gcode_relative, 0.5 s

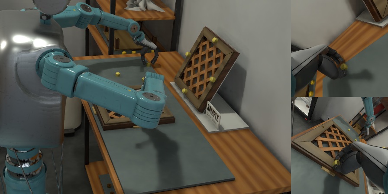R 451 -94 66, 0 0 -100, 18 98 0, 14, tips 15 32 124, 23 62 125, 6 62 125. L 716 424 36, 0 0 -100, -100 0 0, 31, tips 15 -24 124, 23 -70 125, 6 -70 125. Base. Camera -177 -1454 965, 38 79 -48, 92 -39 8

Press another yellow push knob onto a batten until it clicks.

T1 G91 G1 X-0.3 Y-0.1 Z-3.3 A0.0 B0.0 C0.0 S0.5
T2 G91 G1 X0.3 Y0.1 Z-3.8 A0.0 B0.0 C0.0 S15.7
T2 M100 (thumb) 0.1 -5.2 0.0
T2 M100 (index) 0.0 6.3 0.0
T2 M100 (middle) 0.0 8.1 0.0
